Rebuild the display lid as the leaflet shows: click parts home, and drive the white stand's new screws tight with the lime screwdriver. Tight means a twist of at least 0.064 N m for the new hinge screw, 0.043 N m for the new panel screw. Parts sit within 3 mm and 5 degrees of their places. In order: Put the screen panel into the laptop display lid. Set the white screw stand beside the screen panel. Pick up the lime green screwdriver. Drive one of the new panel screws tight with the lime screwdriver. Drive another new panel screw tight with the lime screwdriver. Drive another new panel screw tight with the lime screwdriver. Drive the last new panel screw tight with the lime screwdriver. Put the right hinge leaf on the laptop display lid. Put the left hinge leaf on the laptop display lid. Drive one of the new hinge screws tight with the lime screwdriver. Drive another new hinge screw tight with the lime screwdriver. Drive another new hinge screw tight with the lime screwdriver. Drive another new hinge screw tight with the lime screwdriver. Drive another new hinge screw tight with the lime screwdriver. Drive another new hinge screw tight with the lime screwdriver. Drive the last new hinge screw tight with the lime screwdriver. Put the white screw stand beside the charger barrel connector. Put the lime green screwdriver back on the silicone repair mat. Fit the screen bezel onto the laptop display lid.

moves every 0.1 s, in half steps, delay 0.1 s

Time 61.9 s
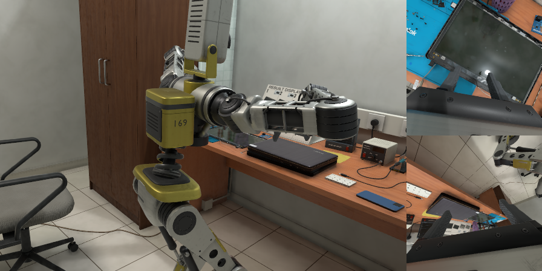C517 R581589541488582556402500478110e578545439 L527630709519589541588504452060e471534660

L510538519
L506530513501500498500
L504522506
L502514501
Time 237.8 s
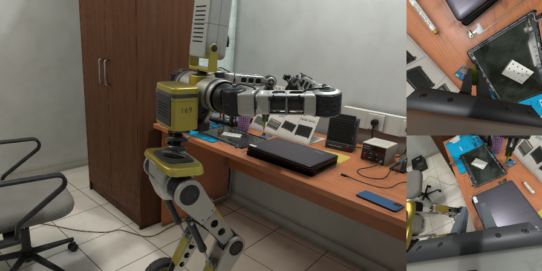C517 R580584622465571561587500550030e600551516 L589616710498600502402499481010e518558700

L500500500503378499500
L501500498503378497500
L501500498501380496500
L500500500501388498500
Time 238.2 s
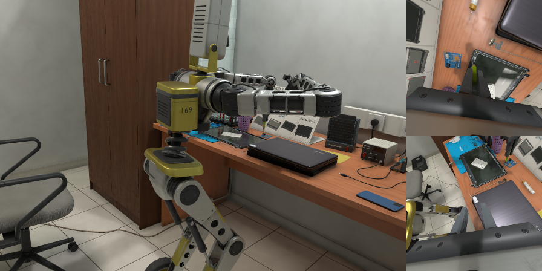C517 R580584622465571561587500550030e600551516 L589616709498600502454501411010e518559700

L500500500500428500500
hold
hold
hold
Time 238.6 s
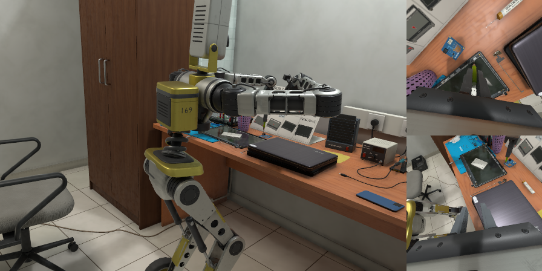C517 R580584622465571561587500550030e600551516 L589616709498600501484501401010e518559700

hold
L500506500
L500514500
L500516500
L500512500
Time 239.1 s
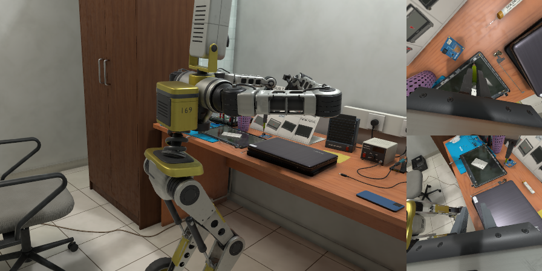C517 R580584622465571561587500550030e600551516 L589618709498600501484501401010e518560700

L500508500
L500506500
L500504500
L498504499500508500500
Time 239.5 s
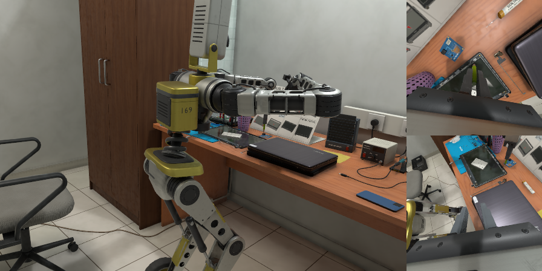C517 R580584622465571561587500550030e600551516 L589619709498600501484501401010e518560700

L498504499500550500500
L499504502499596502500
L499504502497616503500
L499504502497620503500
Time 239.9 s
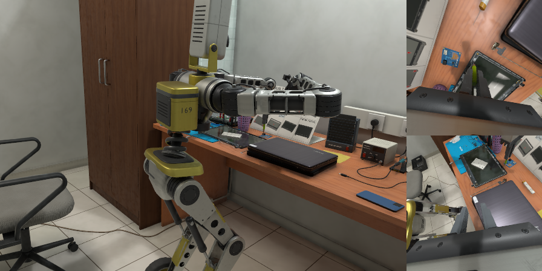C517 R580584622465571561587500550030e600551516 L589619709498600501432500426010e518560700

L500504500497622501500
L500504500497622501500
L500504500497622501500
L500504500497622501500
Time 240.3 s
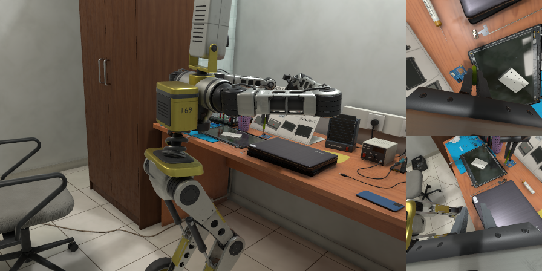C517 R580584622465571561587500550030e600551516 L589619709498600502400498507010e518560700

L500504500497622501500
L500504500497622503500
L500504500497622503500
L500504500497622501500
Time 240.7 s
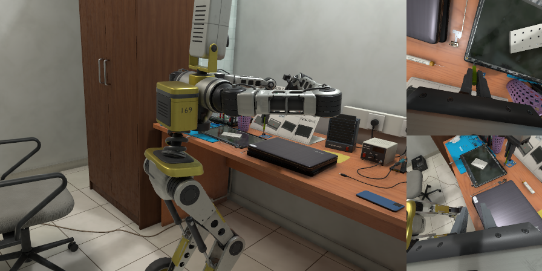C517 R580584622465571561587500550030e600551516 L589619709498600502444497582010e518560700

L500504500497622501500
L500504500497622503500
L500504500497622503500
L500504500497622503500
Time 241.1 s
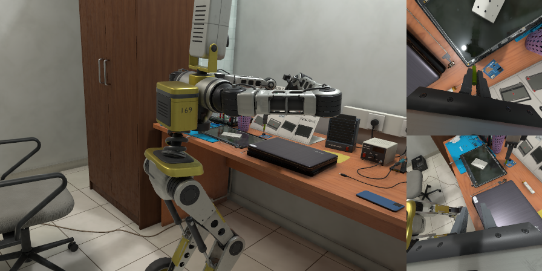C517 R580584622465571561587500550030e600551516 L589619709498600502530499596010e518561700

L498504499497622501500
L498504499497622501500
L498504499497622503500
L500504500497622503500
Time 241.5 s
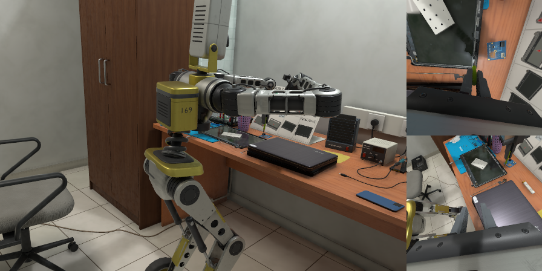C517 R580584622465571561587500550030e600551516 L589619709499600502593501536010e518561700

L501504498499622504500
L498504499499622504500
L498504499497622503500
L497504501497622503500
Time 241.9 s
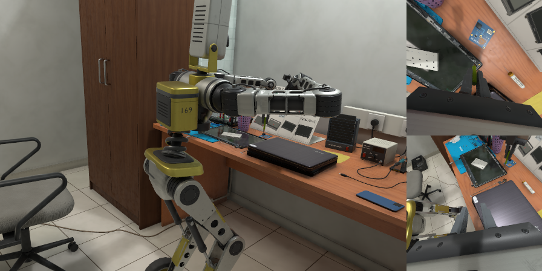C517 R580584622465571561587500550030e600551516 L589619709499600502586502449010e518561700

L498504499497620503500
L498504499499612504500
L498504499499572504500
L500504500499528502500
